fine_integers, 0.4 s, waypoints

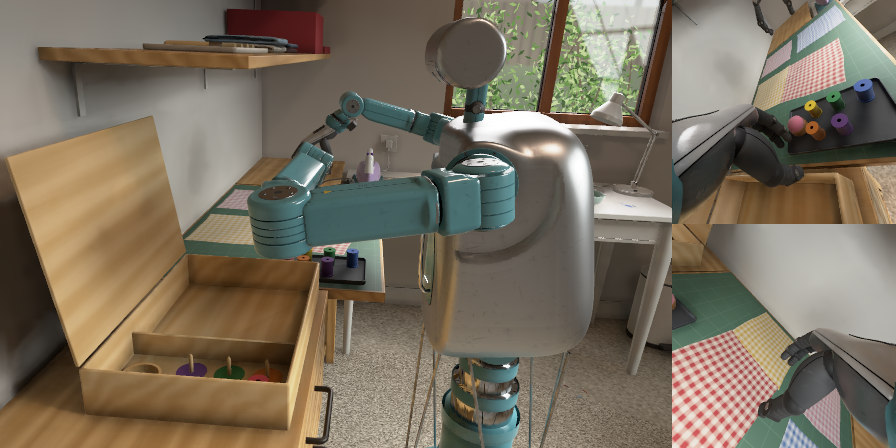R 513 -437 193, 0 0 -100, 97 22 0, 73, tips 15 3 125, 21 91 125, 4 91 125. L 448 -30 126, 0 1 -100, -61 79 1, 40, tips 15 -19 124, 24 -74 125, 6 -74 125. Base. Camera 162 1010 532, 18 -93 -32, -98 -20 4
51346,-43674,19315,19559,24565,-33,7283,1471,291,12452,2102,9057,12546,406,9091,12540,44781,-3022,12599,-10182,29699,107,4002,1503,-1919,12444,2357,-7429,12538,638,-7412,12503,0,0,0

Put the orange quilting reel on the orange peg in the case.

51355,-43672,19283,19558,24572,-12,7292,1478,354,12476,2098,9075,12545,412,9077,12539,45517,-9984,8939,-9107,30032,-67,3993,1496,-1869,12443,2355,-7435,12536,635,-7418,12499,-2,-12,1
